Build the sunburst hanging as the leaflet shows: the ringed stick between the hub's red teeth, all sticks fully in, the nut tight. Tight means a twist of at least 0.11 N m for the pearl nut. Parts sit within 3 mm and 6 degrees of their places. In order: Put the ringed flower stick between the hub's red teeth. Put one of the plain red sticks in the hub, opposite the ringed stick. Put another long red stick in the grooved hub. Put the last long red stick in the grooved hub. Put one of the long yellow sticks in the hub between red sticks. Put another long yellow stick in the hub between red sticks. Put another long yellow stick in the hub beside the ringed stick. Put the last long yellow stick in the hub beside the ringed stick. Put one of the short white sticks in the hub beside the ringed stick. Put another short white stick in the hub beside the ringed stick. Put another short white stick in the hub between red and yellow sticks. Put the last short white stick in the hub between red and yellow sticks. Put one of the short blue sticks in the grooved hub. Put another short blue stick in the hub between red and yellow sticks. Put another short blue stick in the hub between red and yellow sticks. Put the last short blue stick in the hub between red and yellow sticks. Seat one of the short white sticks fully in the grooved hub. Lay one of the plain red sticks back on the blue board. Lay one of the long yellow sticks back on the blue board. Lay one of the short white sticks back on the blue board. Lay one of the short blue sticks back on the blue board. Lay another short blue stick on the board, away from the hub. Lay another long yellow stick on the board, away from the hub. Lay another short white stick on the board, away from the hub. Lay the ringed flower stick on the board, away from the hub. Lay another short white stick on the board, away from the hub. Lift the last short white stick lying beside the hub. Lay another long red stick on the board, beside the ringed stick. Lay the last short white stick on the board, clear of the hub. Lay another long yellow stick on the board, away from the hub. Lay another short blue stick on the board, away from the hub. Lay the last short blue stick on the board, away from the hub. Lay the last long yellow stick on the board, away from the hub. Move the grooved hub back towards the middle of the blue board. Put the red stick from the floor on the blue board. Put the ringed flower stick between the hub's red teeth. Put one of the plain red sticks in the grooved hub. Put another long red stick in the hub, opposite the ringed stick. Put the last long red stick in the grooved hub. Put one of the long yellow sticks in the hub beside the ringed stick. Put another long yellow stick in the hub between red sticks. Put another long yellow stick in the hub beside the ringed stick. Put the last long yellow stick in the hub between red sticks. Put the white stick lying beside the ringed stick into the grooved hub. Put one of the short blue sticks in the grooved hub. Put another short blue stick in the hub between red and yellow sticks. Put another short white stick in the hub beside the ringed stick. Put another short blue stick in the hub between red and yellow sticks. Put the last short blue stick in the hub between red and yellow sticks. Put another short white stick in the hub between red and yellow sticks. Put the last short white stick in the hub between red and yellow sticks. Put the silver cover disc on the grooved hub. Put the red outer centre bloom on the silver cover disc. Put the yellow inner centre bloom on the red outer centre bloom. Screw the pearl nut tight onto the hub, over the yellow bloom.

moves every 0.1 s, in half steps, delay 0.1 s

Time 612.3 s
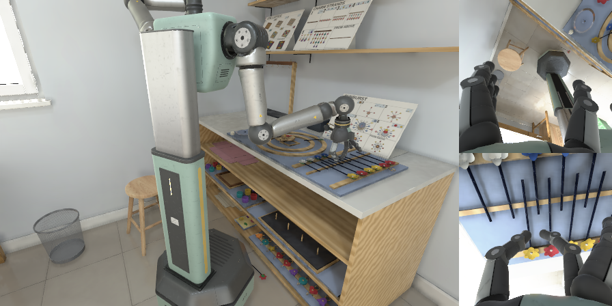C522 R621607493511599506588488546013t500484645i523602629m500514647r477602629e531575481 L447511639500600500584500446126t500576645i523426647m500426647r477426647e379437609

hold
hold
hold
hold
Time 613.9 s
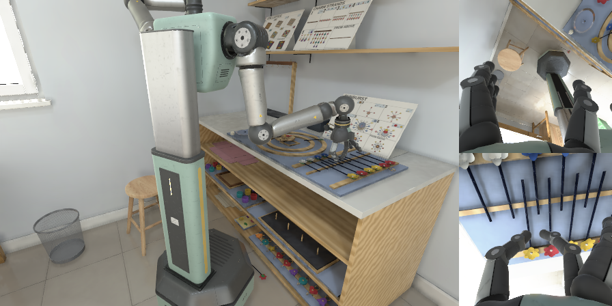C522 R621607493511599506588488546013t500484645i523602629m500514647r477602629e531575481 L447511639500600500584500446126t500576645i523426647m500426647r477426647e379437609

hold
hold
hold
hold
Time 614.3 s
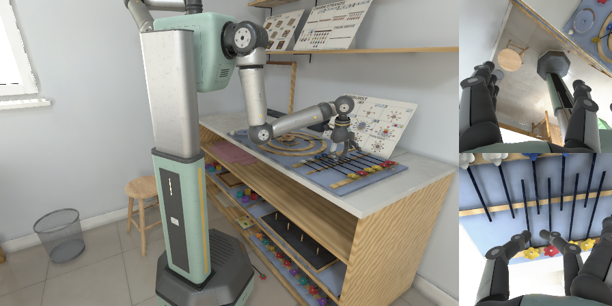C522 R621607493511599506588488546013t500484645i523602629m500514647r477602629e531575481 L447511639500600500584500446126t500576645i523426647m500426647r477426647e379437609

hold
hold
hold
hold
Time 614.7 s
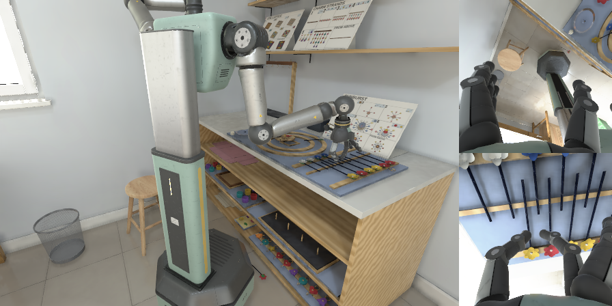C522 R621607493511599506588488546013t500484645i523602629m500514647r477602629e531575481 L447511639500600500584500446126t500576645i523426647m500426647r477426647e379437609

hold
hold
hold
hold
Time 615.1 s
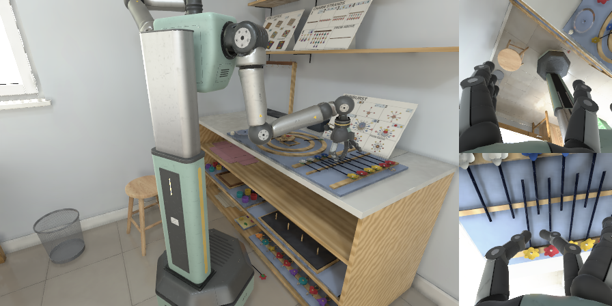C522 R621607493511599506588488546013t500484645i523602629m500514647r477602629e531575481 L447511639500600500584500446126t500576645i523426647m500426647r477426647e379437609

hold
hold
R496488506500498500500
R493476517500496500500
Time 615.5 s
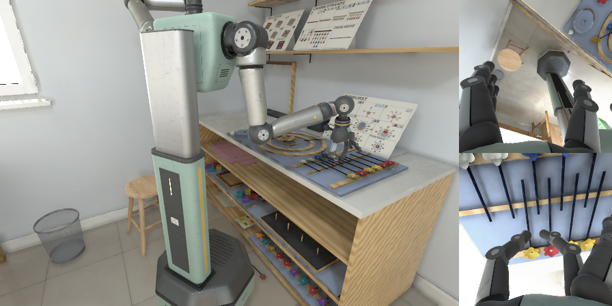C522 R621607493511599506588488546013t500484645i523602629m500514647r477602629e531575481 L447511639500600500584500446126t500576645i523426647m500426647r477426647e379437609

R485472532500494500500
R477474548501492502500
R471482566499488503500
R464492584499484503500
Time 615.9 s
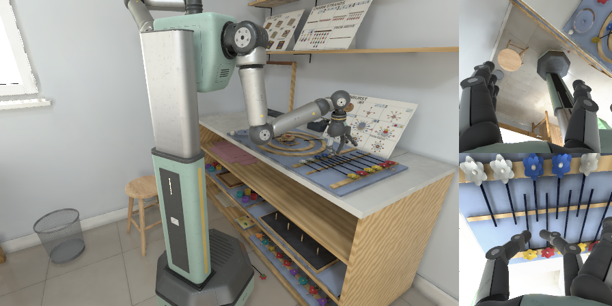C522 R617602502510599506586488551013t500484645i523602629m500514647r477602629e531575479 L447511639500600500584500446126t500576645i523426647m500426647r477426647e379437609

R460498597501482502500
R454500607501480502500
R451498615501480502500
R452498612501480502500
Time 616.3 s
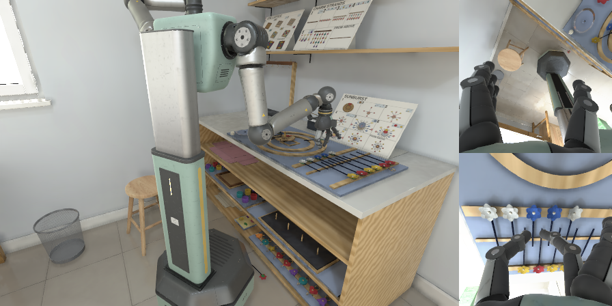C522 R608601524508600506578490562013t500484645i523602629m500514647r477602629e531575481 L447511639500600500584500446126t500576645i523426647m500426647r477426647e379437609

R454498611501480502500
R453500614499480503500
R453500614499480503500
R452498612501480502500
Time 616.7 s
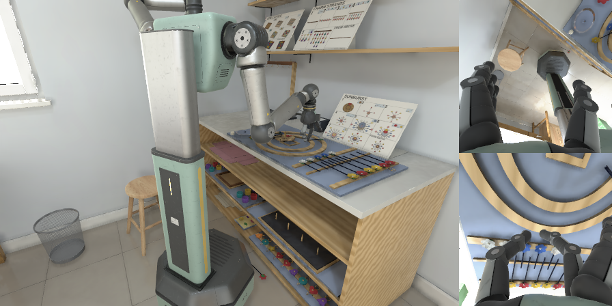C522 R597601549506600505567492573013t500484645i523602629m500514647r477602629e536575488 L447511639500600500584500446126t500576645i523426647m500426647r477426647e378437609

R453498614501478502500
R453498614501478502500
R453498610501480502500
R453498610501480502500
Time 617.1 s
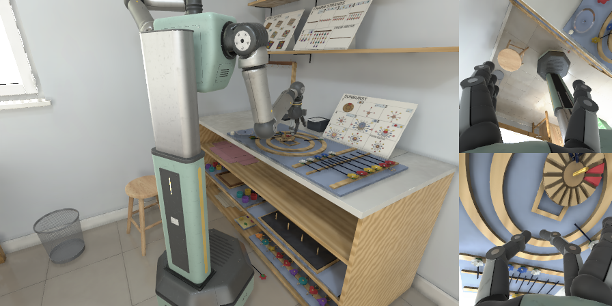C522 R586601578504600505553494584013t500484645i523602629m500514647r477602629e539573502 L446511639500600500584500446126t500576645i523426647m500426647r477426647e378437609

R457498596501482502500
R464502584501486502500
R470520565501488502500
R479536547500490500500
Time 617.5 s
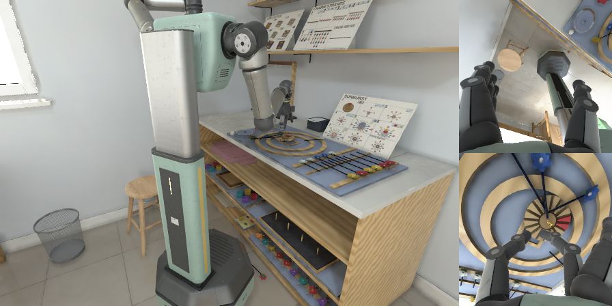C522 R578603597502600504543495590013t500484645i523602629m500514647r477602629e539570516 L446511639500600500584500446126t500576645i523426647m500426647r477426647e378437609

R488532529
R493518513503498501500
R497506504
hold
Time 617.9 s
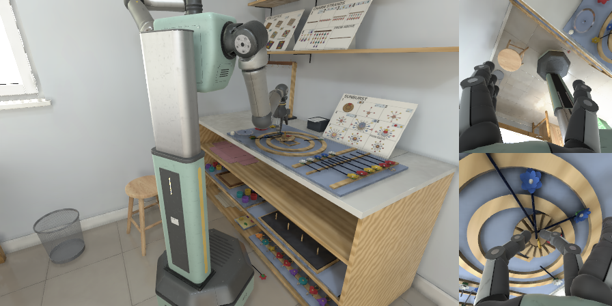C522 R575608602502600505541495591013t500484645i523602629m500514647r477602629e537570519 L446511639500600500584500446126t500576645i523426647m500426647r477426647e378437609

hold
hold
hold
R503498496
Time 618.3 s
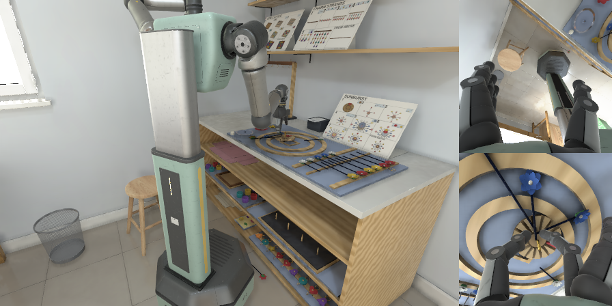C522 R576608602502600505541495591013t500484645i523602629m500514647r477602629e537570519 L446511639500600500584500446126t500576645i523426647m500426647r477426647e378437609

hold
hold
hold
hold
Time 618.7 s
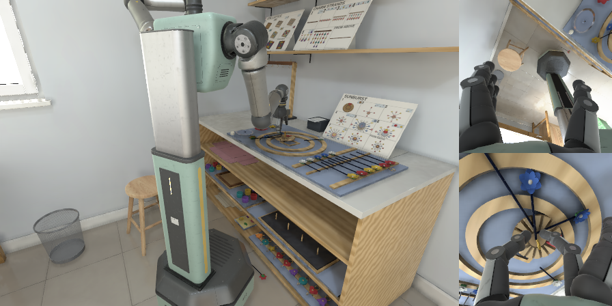C522 R576608602502600505541495591013t500484645i523602629m500514647r477602629e537570519 L446511639500600500584500446126t500576645i523426647m500426647r477426647e378437609

hold
hold
hold
hold
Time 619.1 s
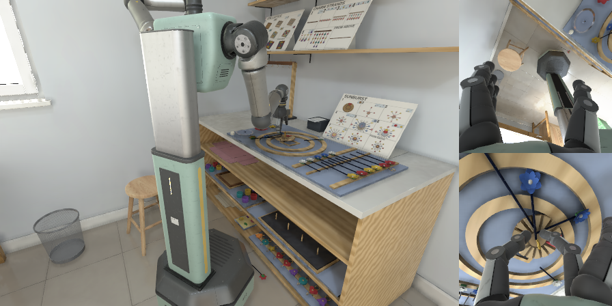C522 R576608602502600505541495591013t500484645i523602629m500514647r477602629e537570519 L446511639500600500584500446126t500576645i523426647m500426647r477426647e378437609

hold
hold
hold
hold
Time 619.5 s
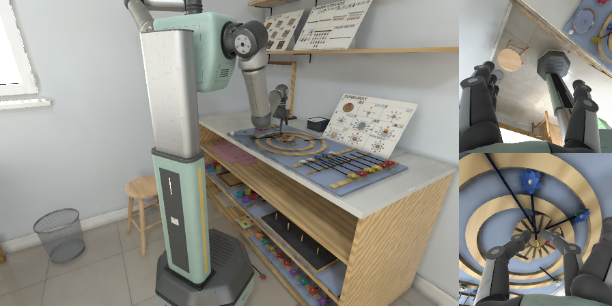C522 R576608602502600505541495591013t500484645i523602629m500514647r477602629e537570519 L446511639500600500584500446126t500576645i523426647m500426647r477426647e378437609

hold
hold
hold
hold
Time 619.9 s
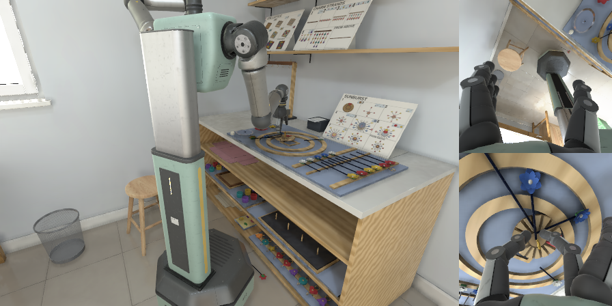C522 R576608602502600505541495591013t500484645i523602629m500514647r477602629e537570519 L446511639500600500584500446126t500576645i523426647m500426647r477426647e378437609

hold
hold
R499500498499500498500
R497508499495500489500
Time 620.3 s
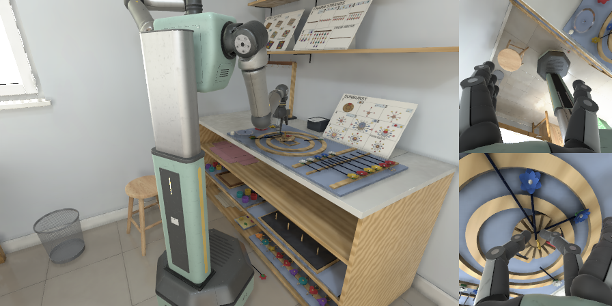C522 R576608602502600505541495591013t500484645i523602629m500514647r477602629e537570518 L446511639500600500584500446126t500576645i523426647m500426647r477426647e378437609

R496516497493500481500
R498520496494500485500
R500520496
R501514497
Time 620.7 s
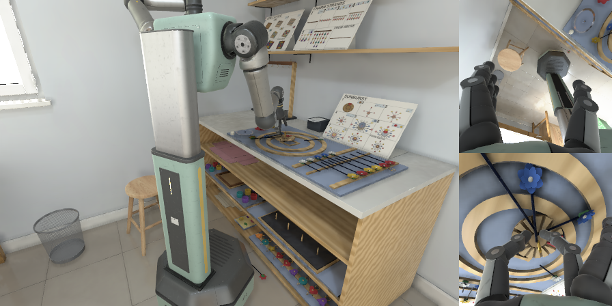C522 R575612601512599500540495591013t500484645i523602629m500514647r477602629e541570516 L446511639500600500584500446126t500576645i523426647m500426647r477426647e378437609

R499510498
hold
R501502497
hold
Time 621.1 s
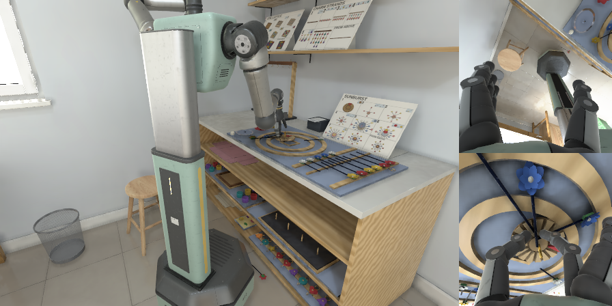C522 R575614602512599500540495591013t500484645i523602629m500514647r477602629e541570516 L446511639500600500584500446126t500576645i523426647m500426647r477426647e378437609

hold
hold
hold
hold
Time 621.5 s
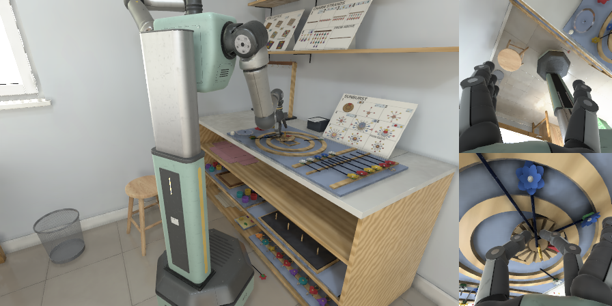C522 R575614601512599500540495591013t500484645i523602629m500514647r477602629e541570516 L446511639500600500584500446126t500576645i523426647m500426647r477426647e378437609

Rt500504500i500501500m500496500
Rt500505500m500495500
Rt500505500m500494500
Rt500505500m500494500
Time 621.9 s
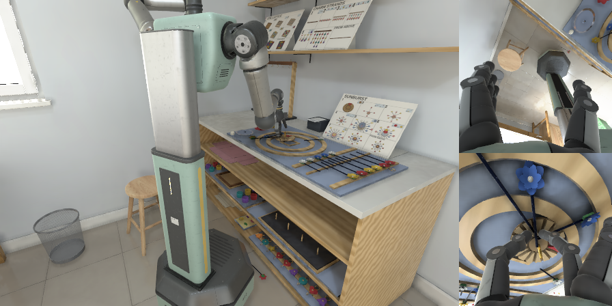C522 R575614602512599500540495591005t500487645i523603629m500510647r477602629e541570516 L446511639500600500584500446126t500576645i523426647m500426647r477426647e378437609

Rt500505500m500494500
Rt500501500m500498499
Rt500503498i500499501m500493496r500499501
Rt500506497i500495504m500489494r500496504
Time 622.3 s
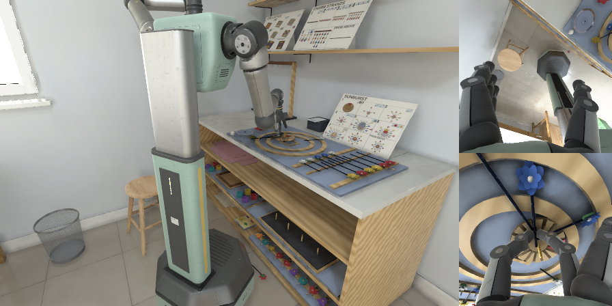C522 R575614601512599500540495591002t500489645i523603629m500508647r477602629e541570516 L446511639500600500584500446126t500576645i523426647m500426647r477426647e378437609

Ri500492506m500490495r500493506
Rt500507497r500493506
Ri500494505r500493505
Ri500493504r500493505
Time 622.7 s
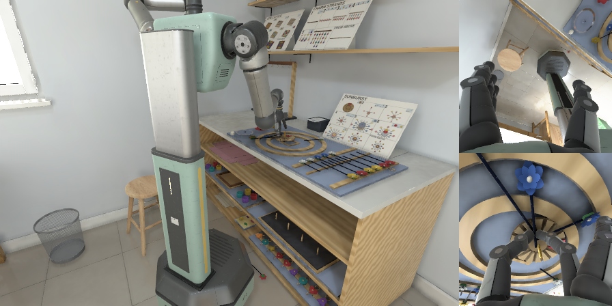C522 R575614602512599500540495591000t500489645i523595635m500507646r477596635e541570516 L446511639500600500584500446126t500576645i523426647m500426647r477426647e378437609

Ri500493504
Ri500493504r500493504
Ri500493504r500494504
hold
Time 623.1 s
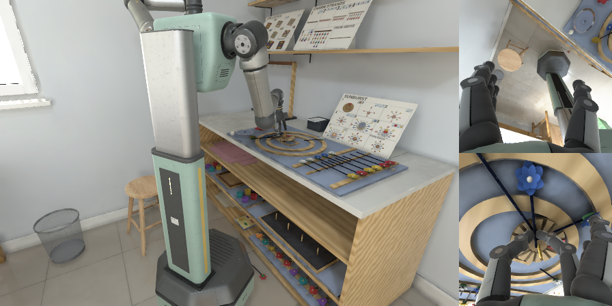C522 R575614602512599500540495591000t500489645i523588640m500507646r477588640e541570516 L446511639500600500584500446126t500576645i523426647m500426647r477426647e378437609

Ri500493504r500495503
Ri500494503r500498501
hold
Ri500496502r500499500
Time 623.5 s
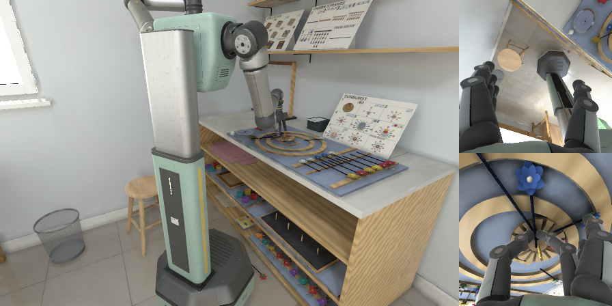C522 R575614602512599500540495591000t500489645i523580644m500507646r477584643e541570516 L446511639500600500584500446126t500576645i523426647m500426647r477426647e378437609

hold
Rr500498501
Rr500497501
hold
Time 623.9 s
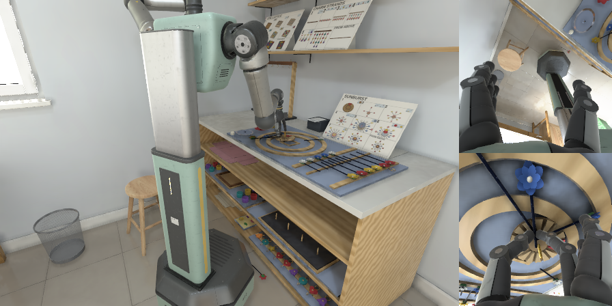C522 R575614602512599500540495591000t500489645i523577645m500507646r477582643e541570516 L446511639500600500584500446126t500576645i523426647m500426647r477426647e378437609

hold
Rr500497501
hold
hold
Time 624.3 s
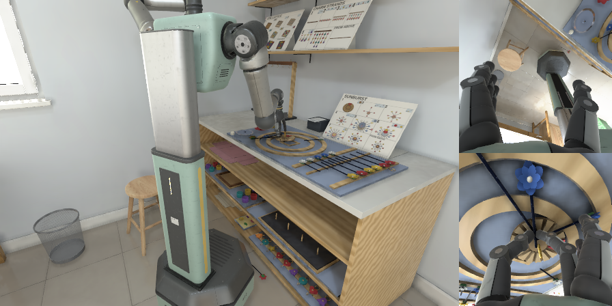C522 R575614602512599500540495591000t500489645i523577645m500507646r477579645e541570516 L446511639500600500584500446126t500576645i523426647m500426647r477426647e378437609

hold
R501496497503498505500
R501492497505498511500
R501486497506500517500
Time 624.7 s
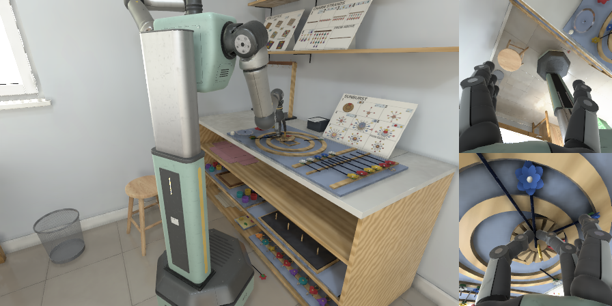C522 R576613602508600502540495592000t500489645i523577645m500507646r477578645e539570517 L446511639500600500584500446126t500576645i523426647m500426647r477426647e378437609

R503478496508500520500
R503470496510498520500
R503462496508498516500
R503456496
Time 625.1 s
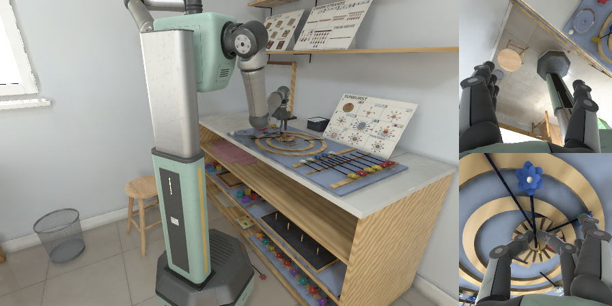C522 R576608601495600508540495592000t500489645i523577645m500507646r477578645e533570521 L446511639500600500584500446126t500576645i523426647m500426647r477426647e378437609

R503456496
R509464491500502500500
R516470483500504500500
R528476468500508500500e522500491
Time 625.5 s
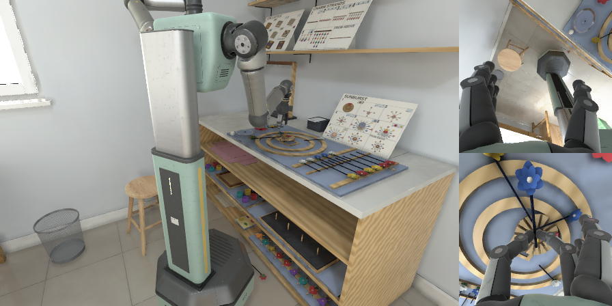C522 R577600600493599509541494591000t500489645i523577645m500507646r477578645e535569521 L446511639500600500584500446126t500576645i523426647m500426647r477426647e378437609

R543478453500510500500
R560486438500514500500
R572494425500518500500
R582498415500518500500
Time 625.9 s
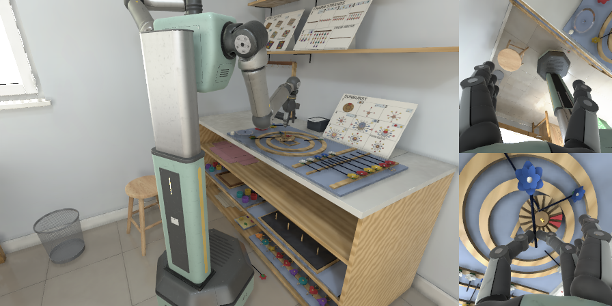C522 R590596587494599510550494586000t500489645i523577645m500507646r477578645e540570516 L446511639500600500584500446126t500576645i523426647m500426647r477426647e378437609

R588500408499520498500
R589500407499522498500
R588500408501522497500
R589498407501522497500
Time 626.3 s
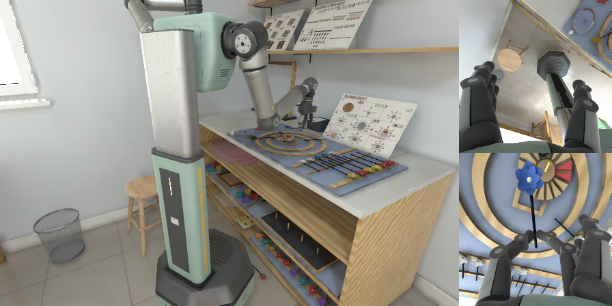C522 R607596570496599511562493578000t500489645i523577645m500507646r477578645e544571509 L446511639500600500584500446126t500576645i523426647m500426647r477426647e378437609

R589498407499520498500
R590498409499520498500
R589500410499522498500
R589500410499522498500
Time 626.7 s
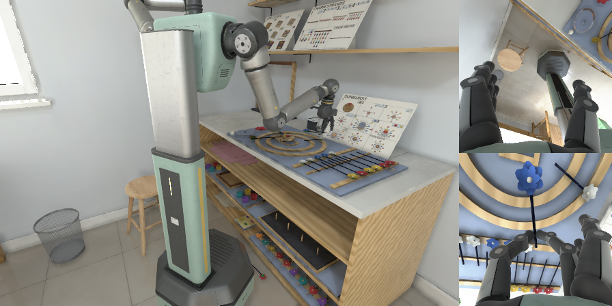C522 R627596550499599512573493567000t500489645i523577645m500507646r477578645e552569506 L447511639500600500584500446126t500576645i523426647m500426647r477426647e378437609

R586502409499522498500
R579516417498520496500
R570534426498516496500
R557548440501514497500t500507497m500492497
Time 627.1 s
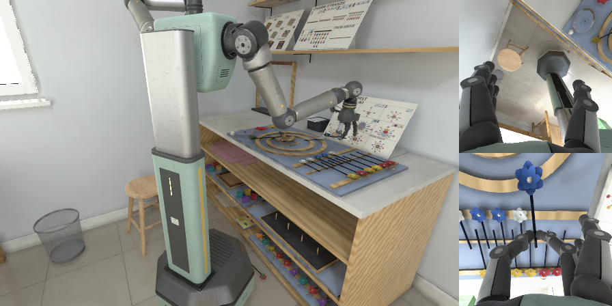C522 R647601530502599512584492554000t500489645i523577645m500507646r477578645e561565503 L447511639500600500584500446126t500576645i523426647m500426647r477426647e378437609

R542552454501510497500
R522546473499506498500
R511536486
R504520494499502498500
